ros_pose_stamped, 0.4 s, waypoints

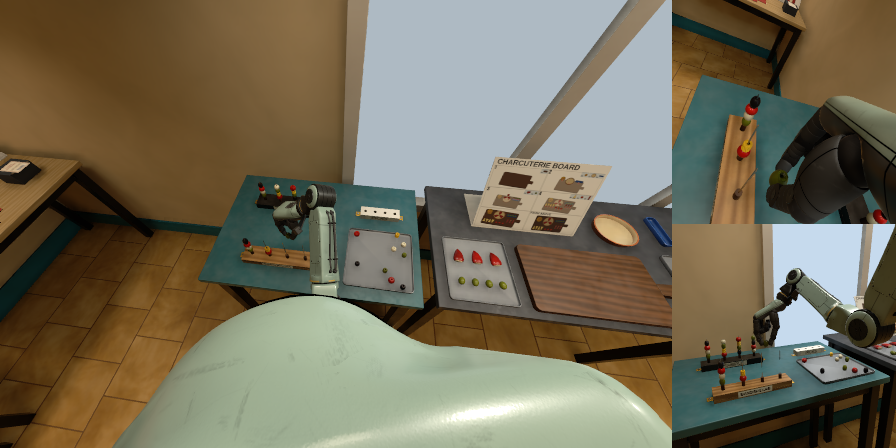R 587 -18 188, -9 10 -99, 79 62 -1, 4, tips 19 40 148, 21 73 150, 8 54 76, -13 52 68. Base. Camera 97 -24 927, 53 -19 -83, -34 -94 0
pose: {position: {x: 0.5866, y: -0.0185, z: 0.1879}, orientation: {x: -0.436, y: -0.897, z: -0.026, w: 0.064}}
gripper: {position: 0.0045}
thumb: {thumb_x: 0.0195, thumb_y: 0.0399, thumb_z: 0.1483}
index: {index_x: 0.0211, index_y: 0.0730, index_z: 0.1502}
middle: {middle_x: 0.0085, middle_y: 0.0539, middle_z: 0.0760}
ring: {ring_x: -0.0133, ring_y: 0.0519, ring_z: 0.0676}
base: {forward: 0.0000, left: 0.0000, turn_left: 0.000}

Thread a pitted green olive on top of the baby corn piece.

pose: {position: {x: 0.6234, y: 0.0703, z: 0.1843}, orientation: {x: -0.436, y: -0.897, z: -0.030, w: 0.063}}
gripper: {position: 0.0000}
thumb: {thumb_x: 0.0213, thumb_y: 0.0526, thumb_z: 0.1450}
index: {index_x: 0.0229, index_y: 0.0611, index_z: 0.1467}
middle: {middle_x: 0.0084, middle_y: 0.0539, middle_z: 0.0758}
ring: {ring_x: -0.0133, ring_y: 0.0520, ring_z: 0.0676}
